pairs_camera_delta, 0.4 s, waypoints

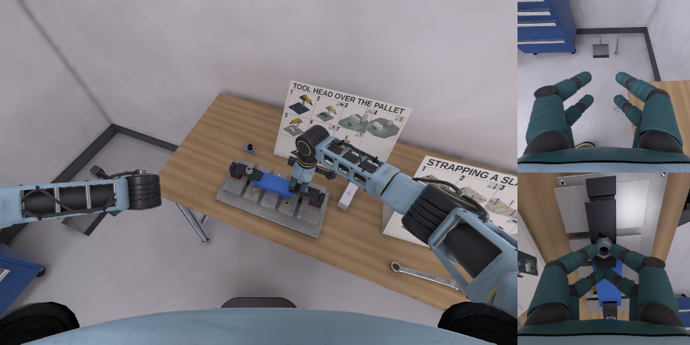R 138 40 773, 0 54 84, -44 76 -49, 13, tips 19 -14 130, 19 15 131, -19 6 127, -19 -5 127. L -390 56 627, -69 8 72, 42 -76 49, 30, tips 18 23 131, 19 -23 131, -19 -23 131, -19 23 131. Base. Head 0 57. Camera 1588, 0 -54 -84

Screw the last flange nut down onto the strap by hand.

R: position x=+16 y=-9 z=+5 rotation rx=+0.2 ry=+33.0 rz=+51.9 grip=-13 thumb thumb_x=+0 thumb_y=+11 thumb_z=-4 index index_x=+0 index_y=-18 index_z=-7 middle middle_x=+0 middle_y=-7 middle_z=-3 ring ring_x=+0 ring_y=+7 ring_z=-3 | L: position x=+0 y=+0 z=+0 rotation rx=-0.1 ry=+0.0 rz=+0.0 grip=-1 index index_x=+0 index_y=+0 index_z=+0 middle middle_x=+0 middle_y=+0 middle_z=+0 ring ring_x=+0 ring_y=+0 ring_z=+0 | base forward=+0 left=+0 turn_left=+0.0
